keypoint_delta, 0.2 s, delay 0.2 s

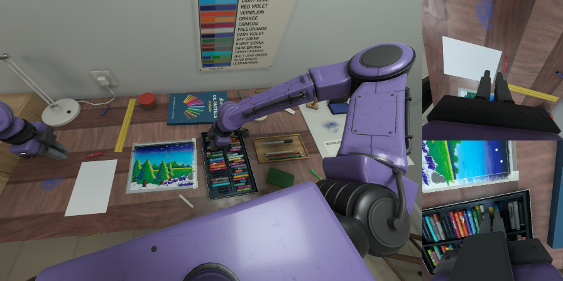R 11 605 308, -26 97 -4, -14 0 99, 9. L -509 493 223, 0 100 1, -15 0 99, 14. Base. Head -17 61. Camera 636, 0 87 49, 100 0 0

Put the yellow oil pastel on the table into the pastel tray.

R500500500502500486498500515 L500500500 B500500500 E500500
